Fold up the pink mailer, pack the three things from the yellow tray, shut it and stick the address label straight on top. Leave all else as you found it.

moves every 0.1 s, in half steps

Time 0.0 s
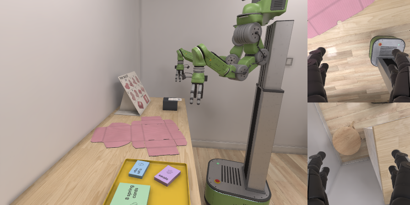C515 R564566692500600500465500406126t518426647i518574647m482574647r482426647e626519649 L559566495500600500535500594126t518574647i518426647m482426647r482574647e625531523

R503498500 L503500500
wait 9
Rt500498499i500503499m500503499r500497499
Rt500490495i500510495m500510495r500490495
Rt500481488i500520489m500520489r500480489
Rt500476482i500524484m500524484r500476484
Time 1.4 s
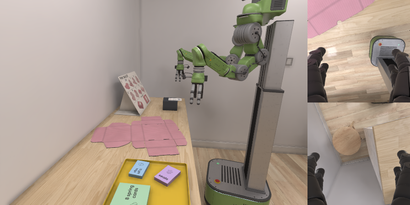C515 R564566692500600500465500406126t518412639i518587640m482587640r482413640e626519649 L559566495500600500535500594126t518574647i518426647m482426647r482574647e625531523

Ri500520486m500520486r500480486
hold
hold
Rt500499499
Lt500499500i500501500m500501500r500499500
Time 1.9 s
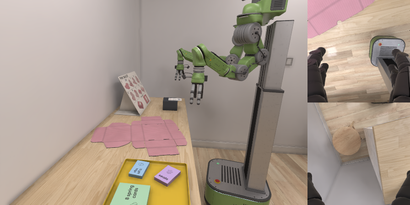C515 R564566692500600500465500406126t518399627i518602629m482602629r482398629e626519649 L559566495500600500535500594126t518574647i518426647m482426647r482574647e625531523

R500498493 L493496507500508500500t500494500i500506500m500506500r500494500
R499498484500498503500 L479494520499520502500t500488500i500512500m500512500r500488500
R499496480 L468492529498530503500t500489500i500512500m500512500r500488500
R500496476500498503500 L463490533496536502500t500491500i500511500m500511500r500489500
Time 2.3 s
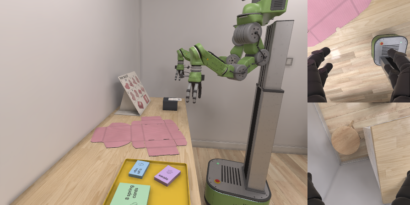C515 R563565689499600500466500406126t518399627i518602629m482602629r482398629e627520647 L555565498499600499547501588110t518563647i518437647m482437647r482563647e623530523

R497494473502498504500 L458488536496542502500t500494500i500511500m500511500r500489500
R498496472501498506500 L457488541498544503500t500495500i500511500m500511500r500489500
R497494469499496504500 L455488544498548503500t500495500i500511500m500511500r500489500
R498496467500496503500 L452488547496550502500t500493499i500511497m500511497r500489497
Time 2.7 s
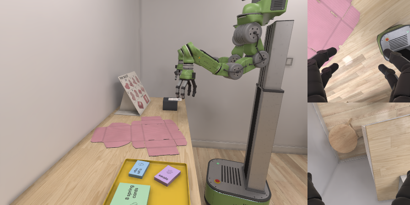C515 R562564683496600501468499405126t518399627i518602629m482602629r482398629e629522644 L544562507497600497574504567090t518556647i518450647m482450647r482550647e617528523

R496496468502498504500 L450486551495554504500t500492500i500511493m500511493r500489493
R495496465501498506500 L449486552495560504500t500491500i500512487m500512487r500488487
R496494463501496506500 L448484557493564503500t500491498i500511487m500511487r500489487
R497494462501496506500 L451482561493566503500t500491493i500504493m500504493r500496493e464482516
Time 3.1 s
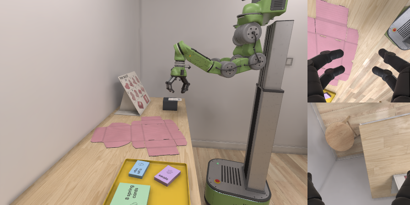C515 R561564677493600502470500405126t518399627i518602629m482602629r482398629e631524639 L534560517495600494594507534066t518547647i518464637m482464637r482536637e608526526

R496494461499496504500e505506489 L453484560492568504500t500492491i500503496m500503496r500497496e470480518
R496494461499496504500e507508483 L458484561492570504500t500490487e485492511
R497494459501496506500e510508482 L463486560492572504500t500490494i500504498m500504498r500496498
R495494458501496506500 L469486559491574503500t500491501i500512495m500512495r500488495
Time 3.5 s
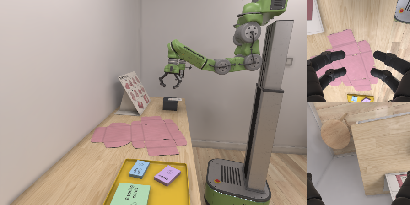C515 R560563667488599503473499404126t518399627i518602629m482602629r482398629e634526635 L522557532488599492596509474047t518532634i518469631m482469631r482531631e602522530

R494494457500496507500 L476486556491574503500t500502501i500500499m500500499r500500499
R495494458500496507500 L481488555491576503500t500501496i500499500m500499500r500501500
R496494456501496506500 L491490552488576504500t500502495i500494502m500494502r500506502
R496492456501496506500 L499490550487576505500
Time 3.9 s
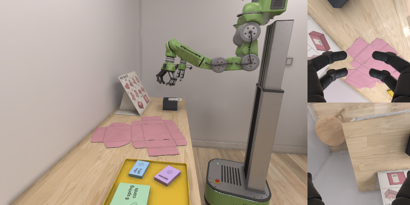C515 R558562659484599503476499403126t518399627i518602629m482602629r482398629e636528631 L517554543483598492571507430043t518531633i518472630m482472630r482528630e600520534

R495492455501496506500 L511494547487576505500t500500499
R495494455501496506500 L518494544487578505500t500500499
R496494456500496507500 L526496540485576504500e525516506
R496494456500496507500e509506484 L535498537485576504500e528526505
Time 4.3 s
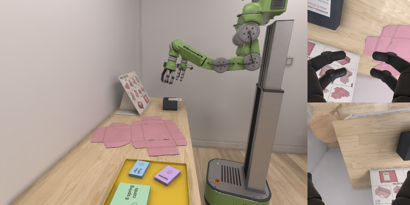C515 R556560649479598504478499402126t518399627i518602629m482602629r482398629e638531627 L519553554475597494520499402046t518531631i518469631m482469631r482531631e605521536

R494494457501494506500e506496492 L543500533484574506500e537528499
R494492457501494506500 L548500529484574506500
R497494459503496507500 L556504524482574505500
R497494459501496506500 L563504522483572507500
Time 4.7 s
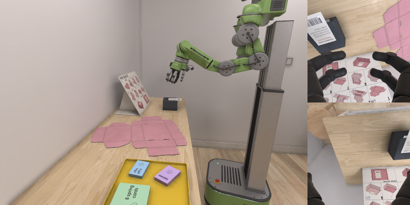C515 R555559639475597504482499402126t518399627i518602629m482602629r482398629e640531624 L528553561468595498464486408046t518531631i518469631m482469631r482531631e615526535

R496494461501496506500 L568504518483568507500
R496494461500496507500 L570506515483566507500
R495496462500496507500 L573506514483566507500
R495496462501496506500 L575506511483562507500
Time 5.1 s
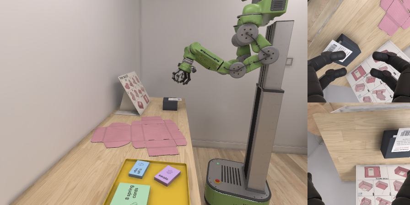C515 R553558630470595504485499401126t518399627i518602629m482602629r482398629e641533621 L543555565463593503424471441046t518531631i518469631m482469631r482531631e631528529

R496496463501498506500 L575506508484558509500
R497494466501498506500 L574508505484556509500
R497494469499496504500 L573508504484554509500
R496496471500496503500 L569506502484548509500
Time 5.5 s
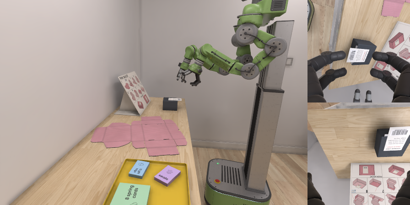C515 R552557622466594504488500401126t518399627i518602629m482602629r482398629e641534619 L561556567458590510409459489046t518531631i518469631m482469631r482531631e645528519

R496496471502498504500 L565506501487544508500
R497496473501498506500 L558504501488540506500
R499496477 L553504501488536506500
R499496480500498503500 L549504500491532506500
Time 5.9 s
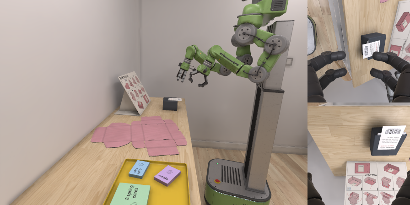C515 R551556616464593504489500401126t518399627i518602629m482602629r482398629e641534618 L574557568456589514414454521046t518531631i518469631m482469631r482531631e652532510

R500496486500498503500 L536502498495522504500
L517500500497510500500
hold
hold
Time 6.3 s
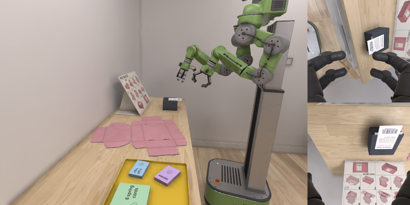C515 R551556614463593504490500401126t518399627i518602629m482602629r482398629e642535617 L578557567456588517417453531046t518531631i518469631m482469631r482531631e654533506

hold
hold
hold
R503498500 L504500501
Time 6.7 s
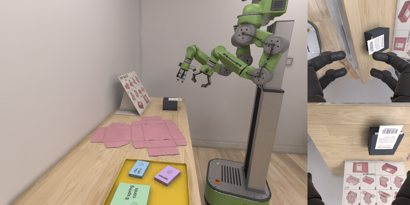C515 R551556614463593504490500401126t518399627i518602629m482602629r482398629e642535617 L578557568456589517417453531046t518531631i518469631m482469631r482531631e654533506

hold
hold
hold
R503504500 L502504501e499510502
R503516500e500518500 L502516501e499524502
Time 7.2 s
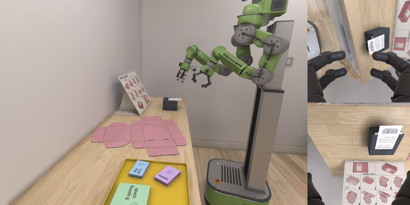C515 R551557614463593504490500401126t518399627i518602629m482602629r482398629e642535617 L579558568456589517417453531046t518531631i518469631m482469631r482531631e654534506

R502532501e500532500 L503532500e500538500
R502544501e500544500 L503544500e501546498
R502552501e502550501 L500552500e501550498
R503554500e503550500 L500554500e502548497
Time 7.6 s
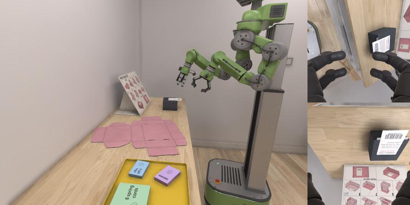C515 R551564614463593504490500401126t518399627i518602629m482602629r482398629e642544617 L579566568456588517417453531046t518531631i518469631m482469631r482531631e654544506

R503550500e502548501 L503550500e502546497
R503544500e500546500 L503544500e500546497
R503538500e497542500 L503538500e497544500
R503526500e496534499 L502526501e496536502
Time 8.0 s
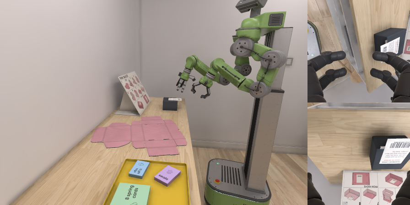C515 R551576614463593504490500401126t518399627i518602629m482602629r482398629e642554617 L579577568456588517417453531046t518531631i518469631m482469631r482531631e654554506

Le496520502
hold
hold
hold
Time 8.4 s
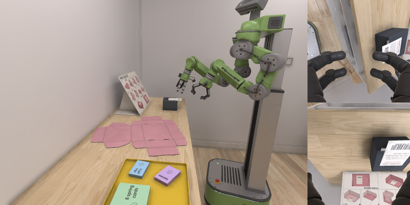C515 R551578614463593504490500401126t518399627i518602629m482602629r482398629e642557617 L578579568456588517417453531046t518531631i518469631m482469631r482531631e653556506

hold
R500500500 B500502501
B501508502
B503516505
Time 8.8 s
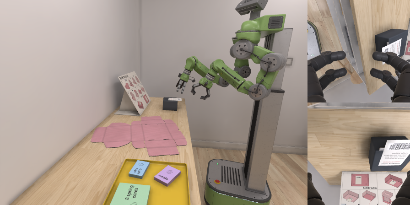C515 R550578612463593503490500400126t518399627i518602629m482602629r482398629e641557616 L578579566456588516417453531046t518531631i518469631m482469631r482531631e653556505

B505524507
R497500493 B506532509
B506539511
B507545514
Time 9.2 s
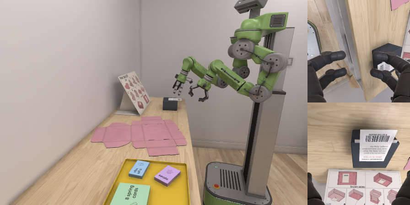C515 R541578595463593502494500400126t518399627i518602629m482602629r482398629e633557603 L570579550456589515416454528046t518531631i518469631m482469631r482531631e648556493

B508550515
B509554516
B509558517
B510561519
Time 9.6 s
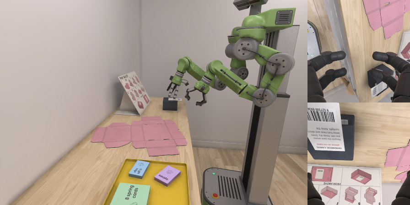C515 R527578567463593500499500400126t518399627i518602629m482602629r482398629e619557580 L559579523455589513415453524046t518531631i518469631m482469631r482531631e640556471

B510563519
B510564519
B510564519
B510563519
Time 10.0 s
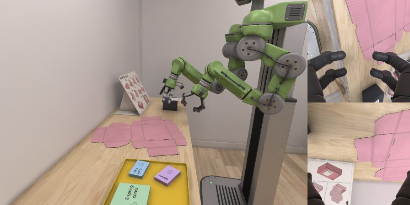C515 R514578532463593499505500400126t518399627i518602629m482602629r482398629e605557552 L548579491455589510413453519046t518531631i518469631m482469631r482531631e632556444

B510560518
B510557517
B509553516
B508548514
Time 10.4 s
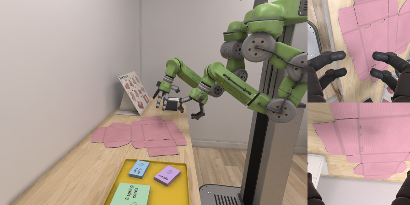C515 R504578506463593497509500400126t518399627i518602629m482602629r482398629e593557526 L540579466454589508413454515046t518531631i518469631m482469631r482531631e626556420

B507542513
B506536511
B505529509
B504521506
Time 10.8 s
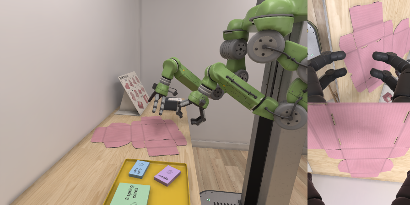C515 R498578486463593496513500401126t518399627i518602629m482602629r482398629e586557509 L536579447454589507412453512046t518531631i518469631m482469631r482531631e622556404

B502513504
B501506502
hold
L503498502
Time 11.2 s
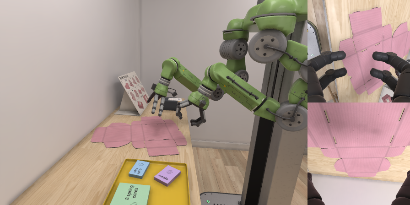C515 R497578482463593495513500401126t518399627i518602629m482602629r482398629e585557506 L535579443454588506412453511046t518531631i518469631m482469631r482531631e622556400

hold
hold
hold
hold
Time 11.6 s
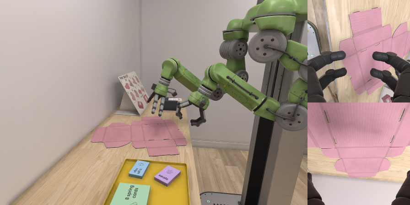C515 R497578482463593495513500401126t518399627i518602629m482602629r482398629e585557506 L535579443454589506412453511046t518531631i518469631m482469631r482531631e622556401

hold
hold
R500520503500500493500 L508506506
R498546503501500484500e493498500 L512514511500500503500e500514486
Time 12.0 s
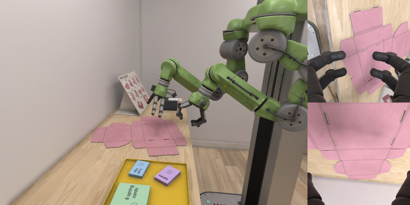C515 R497581482467594495513500401126t518399627i518602629m482602629r482398629e584557505 L536580444454588506412453511046t518531631i518469631m482469631r482531631e622556400

R497564505503500475500e493494500 L515520513e498522482
R494574505503502471500 L517524514500500503500
R493578507503502471500 L517526517499500504500
R495580507504500473500 L521528519501502506500
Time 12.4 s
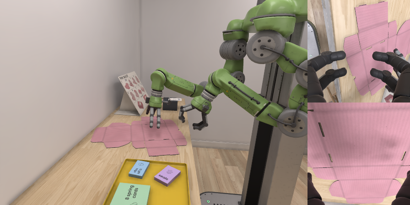C515 R496598483487599498512500401126t518399627i518602629m482602629r482398629e577555504 L539586447451587506414450511046t518531631i518469631m482469631r482531631e622560395

R499572504503500478500 L524532522502502504500
R502558501501500484500 L527534521502500504500
R502544501500500490500 L528536522501500506500
R502532501499500494500 L527536524501500506500
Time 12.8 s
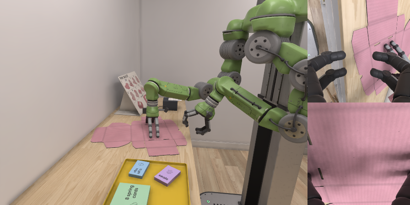C515 R496610483499600499513500401126t519399627i518603628m482603628r482396628e571556503 L544593452447585507416447511046t518531631i518469631m482469631r482531631e620561387

R502516501501500498500 L522536520499500504500
R506514502i500498501m500499501r500502501 L516538516500502503500
R518514503500506497500m500498501 L508538510
R535514502500512497500r500503502 L504536505
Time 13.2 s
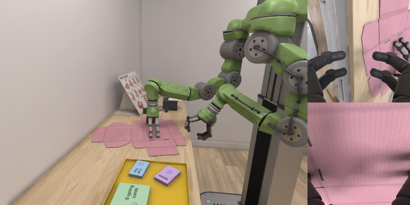C515 R497610483499600500510500400126t518399627i518603628m482603628r482397628e571556503 L547602455446584507417445511046t518531631i518469631m482469631r482531631e616563383

R551514504501516498500i500498501 L502530501
R563516505501518498500m500498501 L500526500
R567516505501520498500i500499501 L496522502
R570516505500522497500 L493516503
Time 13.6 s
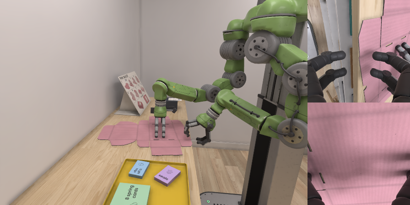C515 R507609484498600500498499400126t518399627i518602629m482601629r482398628e581559505 L547607455446584508417445511046t518531631i518469631m482469631r482531631e617564383

R565516504501522496500t500501500 L491510503
R563516505501520496500m500500499 L491506503
R557516503500518497500t501501500m500501499 L494504501
R548516502501514496500
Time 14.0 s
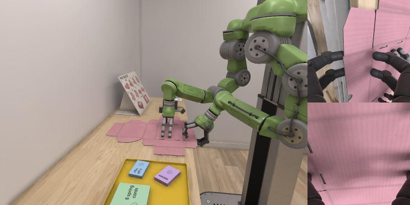C515 R520610484498600500483500402126t518400627i518603628m482602629r482398629e592562508 L545609455446584508417445511046t518531631i518469631m482469631r482531631e617565384

R530516502501508496500t501500500 Le495528504
hold
R510516502t500499500i500497502
Le495520504
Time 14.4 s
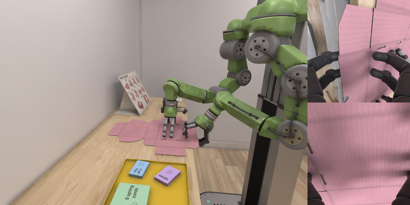C515 R521610484498600500481500402126t519400627i518603628m482602629r482398629e594562508 L545609455446584508417445511046t518531631i518469631m482469631r482531631e617566384

Le495520504
hold
hold
R509522504i500497502 L495488504500498500500
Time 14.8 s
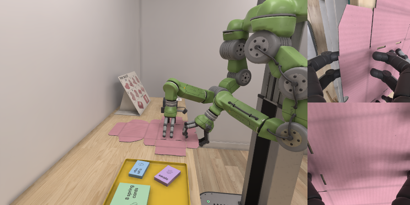C515 R521610484499600500481500402126t519399627i518603628m482602629r482398629e594562508 L545609455446584508417445511046t518531631i518469631m482469631r482531631e617568385

R509528504 L488478506
Rr500501501 L488468506
L487460505
R509528504 L482458505
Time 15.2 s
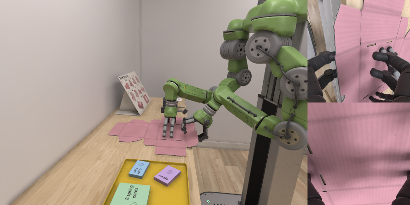C515 R521610484498600500481499402126t519398627i518603628m482602629r482397628e594563508 L542602455446584507417445511049t518531631i518466632m482466632r482531631e617568388

Rm500501499e506506502 L477458506i500504499m500504499e490510532
L470460508
L465466508i500506498m500506498
Rr500503502 L460474509
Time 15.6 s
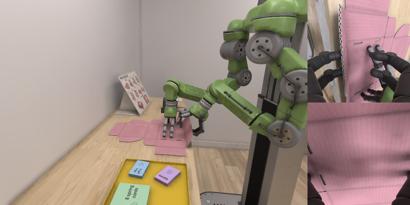C515 R521610484498600500481499402126t519398627i518603628m482602629r482397628e594562508 L537596456446584507417445511049t518531631i518465632m482466632r482531631e615570395

L455480508i500507498m500507498
L453488508i500507498m500507498
Rt500501501 L453498508i500508498m500507498
L454508507i500507498
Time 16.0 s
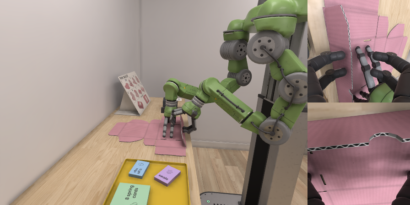C515 R521610484498600500481500402126t519398627i518603628m482602628r482397628e594562508 L527594458446584507417446511046t518531631i518469630m482470630r482531631e612572403

Rt500502501 L457516506
L464522506
Ri500496503r500503502 L475518504
L494498501m500500501
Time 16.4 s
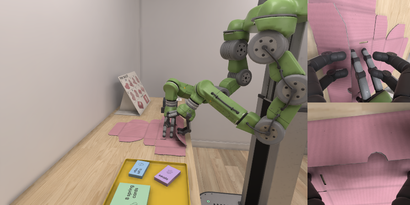C515 R521610484498600500481500402126t519399627i518603628m482603628r482398628e594562508 L523596458446584507417446510044t518531631i518471628m482473628r482531631e609573407

L505476496498500499500i500503502
L505452486499500492500i500503501m500499502
R510526502 L500438476497500483500i500501501m500499501
R510522502 L482446473494500474500i500499501m500498501
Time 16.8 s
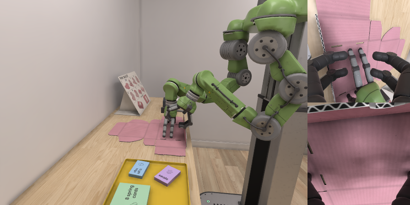C515 R521610484498600500481500402126t519399627i518603628m482603628r482398628e594562508 L523586454454588506412453511042t518531631i518473630m482471630r482531631e607570410

R510516502 L460462477494500467500i500497501
R522516500t499501500 L438476491496500463500i500496500m500498500
R535516495500502497500i500495503 L425484506495502465500i500497500
R545516492 L415488524495502472500
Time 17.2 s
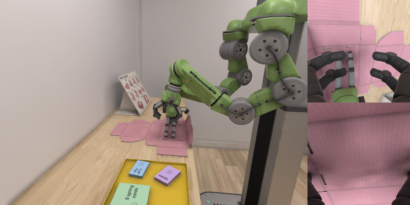C515 R525610483499600500480500402126t518400627i518602629m482603628r482398629e596562509 L509581453479598503403479513046t518531631i518469630m482469630r482531631e587559422

R551516489t500499500m500499500e523510506 L408492538496500478500e390434545
R555518487r500502501e539518510 L404494543498500482500e392436547
R557518488i500497502e542514513 L403494545497500483500e390444545
R560518488t501500500i500498501m500502498e541510514 L403494545497500483500e386446548
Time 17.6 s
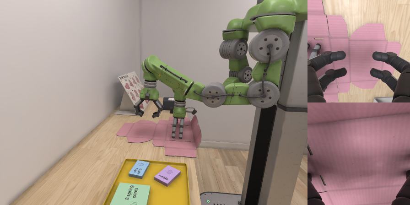C515 R533609481498600499479499402126t518399627i518600630m482601630r482398629e603564511 L491580461493600501401493514046t518531631i518469630m482469630r482531631e562545432

R555518487i500499501m500502498e537508514 L404492543499500484500e390434545
R548518490501502496500m500503498e531506512 L411494540499500487500e398432541
R542518493r500502501 L420496537498500489500
R531518495i500499501 L434496532500500490500
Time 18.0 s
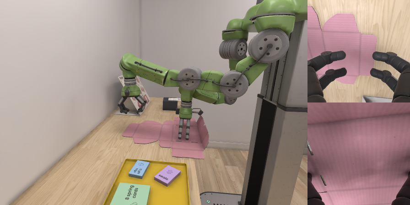C515 R542610479499600500479500402126t518399627i518602629m482604627r482398629e609565513 L470579470508600498401508513046t518531631i518469630m482469630r482531631e538529441

Rr500501501 L450496526500500493500
L473500515
Rm500499501
R512516501t501500500
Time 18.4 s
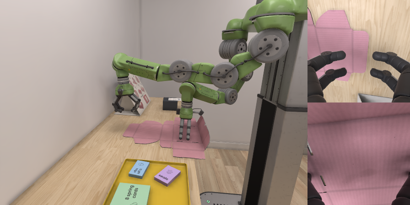C515 R542610478499600500479500402126t518399627i518602628m482604627r482397628e609565513 L464578473511599498401511513046t518531631i518469630m482469630r482531631e529521445

Rm500498501
hold
Rm500498502
R510508502
R510492502m500498501
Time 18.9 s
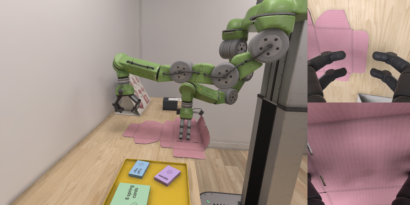C515 R543610478500600500479500402126t519399627i518603628m482604628r482397628e610564513 L465578473510599499401510513046t518531631i518469630m482469630r482531631e530522444

R509480501 L503500500
R503472500t499500500 L504500501
R511478498500496500500i500501499m500501499r500499500 L503500502
R524490497500490500500m500503498r500499499
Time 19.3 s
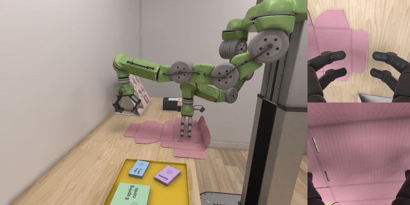C515 R544605479500600500480500402126t519399627i518601630m482599630r482398629e610562514 L465579473510599499401510513046t518531631i518469630m482469630r482531631e530522445

R531504497502488501500 L503502500
R532520496500492500500
R524528497500496500500 L503502500
R511526498
